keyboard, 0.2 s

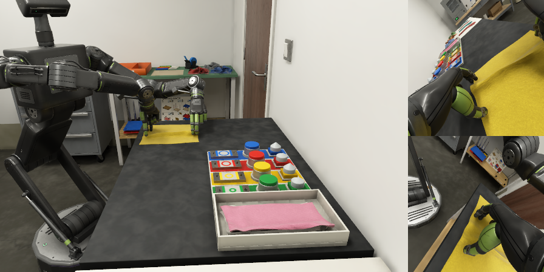R -262 473 1207, 1 99 -15, -5 15 99, 77, tips 15 -1 124, 23 91 125, 6 92 125, -10 40 66, -21 39 59. L -50 473 1215, 0 99 -15, -4 15 99, 75, tips 15 -5 124, 23 -94 125, 7 -95 125, -10 -40 66, -22 -39 59. Base. Camera 494, -1 38 92, 100 2 0

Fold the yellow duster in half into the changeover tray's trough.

R> w5 z6 index 0 2 0 middle 0 1 0 L> w6 z11 thumb 0 2 0
